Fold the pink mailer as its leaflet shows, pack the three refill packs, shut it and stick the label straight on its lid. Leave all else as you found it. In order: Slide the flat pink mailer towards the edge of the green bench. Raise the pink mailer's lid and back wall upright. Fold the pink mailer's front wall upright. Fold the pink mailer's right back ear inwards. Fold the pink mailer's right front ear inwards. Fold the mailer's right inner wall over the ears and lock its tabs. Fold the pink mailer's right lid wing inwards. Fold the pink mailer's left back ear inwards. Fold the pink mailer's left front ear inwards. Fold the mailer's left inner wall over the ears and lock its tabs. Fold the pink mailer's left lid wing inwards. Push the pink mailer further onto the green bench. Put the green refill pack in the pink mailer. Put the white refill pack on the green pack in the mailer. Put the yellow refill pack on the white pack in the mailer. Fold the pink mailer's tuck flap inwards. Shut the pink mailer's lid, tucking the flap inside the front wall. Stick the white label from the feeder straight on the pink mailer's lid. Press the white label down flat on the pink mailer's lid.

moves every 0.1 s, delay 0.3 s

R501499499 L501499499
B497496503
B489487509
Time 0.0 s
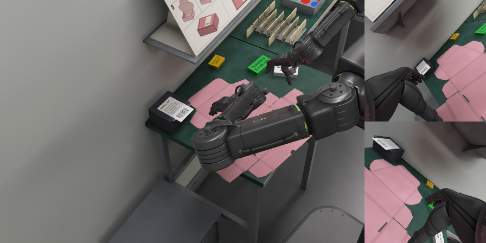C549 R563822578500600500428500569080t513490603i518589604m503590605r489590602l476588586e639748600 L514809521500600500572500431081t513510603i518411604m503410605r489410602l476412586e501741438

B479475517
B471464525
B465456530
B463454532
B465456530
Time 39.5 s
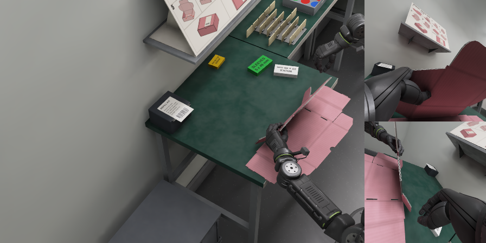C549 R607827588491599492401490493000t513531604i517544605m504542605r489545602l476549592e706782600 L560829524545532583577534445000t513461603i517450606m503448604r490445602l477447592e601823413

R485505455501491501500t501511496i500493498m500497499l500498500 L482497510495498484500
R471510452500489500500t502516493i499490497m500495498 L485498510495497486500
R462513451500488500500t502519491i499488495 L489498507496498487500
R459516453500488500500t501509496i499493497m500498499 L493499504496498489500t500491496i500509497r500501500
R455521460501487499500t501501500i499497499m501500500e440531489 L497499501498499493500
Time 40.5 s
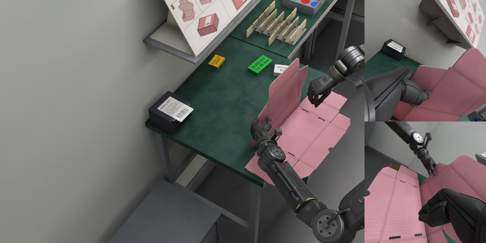C549 R592835552489599496406488468000t513535604i518543606m504541605r489542602l477544592e689797595 L549826531554523581584493446000t513461603i517450606m503448605r490447602l477447592e580811418

R483528497501492500500
R493525500
R499522501
R501519501
R501512500500500500500
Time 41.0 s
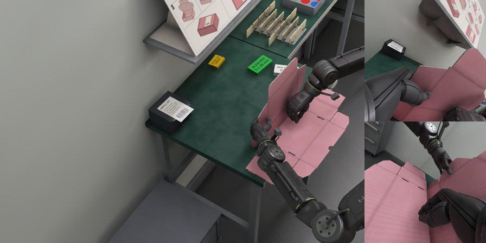C549 R577849548492600495413491452000t512535604i518543605m504541605r489542602l477543592e670802588 L548826531554523581584493446000t513461603i517450606m503448605r490447602l477447592e580811418

Rt501509497i499493498m500498499
Rt503523489i498485494m500494496
Rt506536477i497478488m500490494
Rt507537473i497477486m501489493
Rt508535474 Lt501494498i500506498r500501500l500501500
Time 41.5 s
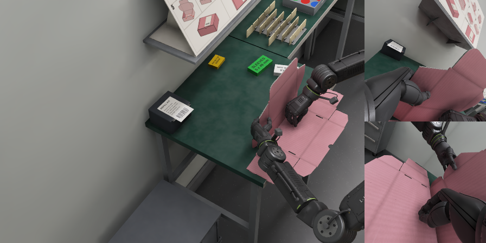C549 R577853548492600496413491452000t512536604i518542605m504541605r489542602l477543592e670803586 L549826531554523581584493446000t512461603i517450606m503448605r490447602l477447592e580811418

Rt508533475m500490494 Lt500498499i500502499r500501500
Ri497480488 Lt500501500i500499500m500499500r500499500l500499500
Lt500501500i500499500m500498500r500498500l500498500
Rt507531476 Lt500502500i500498500m500498500r500497500l500497500
Lt500502500i500498500m500497500r500497500l500497500
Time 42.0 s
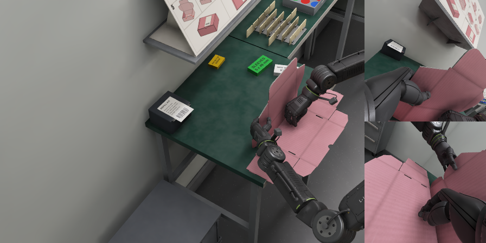C549 R576854548491600495413490452000t512542601i518539604m503540604r489542602l478543591e669804586 L548826531554523581584493446000t512461603i518449606m503448605r490447602l477447592e580811418

Lt500508501i500495500m500494500r500494500l500495500
Rt506526483i497483491m500492496 Lt500516501i500491499m500489500r500489500l500490500
Rt503518488i499488494m500494497 Lt500521501i500487499m500486500r500487501l500486500
Rt501511493i500493497m499497499 Lt500523501i500484500m500483500r500485501l500486500
Rt500503497i501498499m498500501 Lt501522500i500483500m500483500r500482500l500487498
Rt500496500i502502501m499502502 Lt501521500i500483500m500482500r500481499l500488496
